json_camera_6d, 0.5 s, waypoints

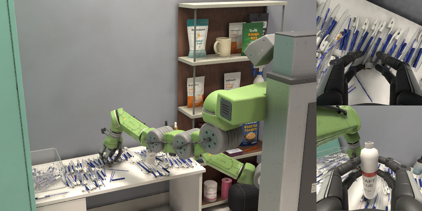R -30 164 1886, -76 -9 64, 64 -24 73, 34, tips 19 -24 146, 18 26 146, -18 25 146, -18 -24 145. L -242 265 2005, -24 83 50, 68 -22 70, 30, tips 18 23 146, 18 -23 147, -18 -22 147, -18 23 147. Camera 867, -1 -96 -29
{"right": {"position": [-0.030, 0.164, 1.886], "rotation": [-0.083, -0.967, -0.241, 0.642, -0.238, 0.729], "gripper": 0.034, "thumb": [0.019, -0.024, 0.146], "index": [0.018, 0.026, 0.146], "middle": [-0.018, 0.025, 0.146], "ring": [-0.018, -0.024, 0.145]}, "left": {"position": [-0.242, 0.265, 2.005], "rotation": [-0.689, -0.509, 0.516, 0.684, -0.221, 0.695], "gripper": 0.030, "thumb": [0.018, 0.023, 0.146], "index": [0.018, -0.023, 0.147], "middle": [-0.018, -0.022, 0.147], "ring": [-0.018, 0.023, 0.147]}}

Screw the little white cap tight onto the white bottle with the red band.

{"right": {"position": [-0.030, 0.163, 1.885], "rotation": [-0.083, -0.967, -0.241, 0.642, -0.237, 0.729], "gripper": 0.019, "thumb": [0.018, 0.009, 0.131], "index": [0.018, -0.022, 0.117], "middle": [-0.018, -0.023, 0.116], "ring": [-0.019, 0.020, 0.120]}, "left": {"position": [-0.242, 0.268, 2.006], "rotation": [-0.690, -0.508, 0.515, 0.683, -0.222, 0.696], "gripper": 0.030, "thumb": [0.018, 0.023, 0.146], "index": [0.018, -0.023, 0.147], "middle": [-0.018, -0.023, 0.147], "ring": [-0.018, 0.023, 0.147]}}
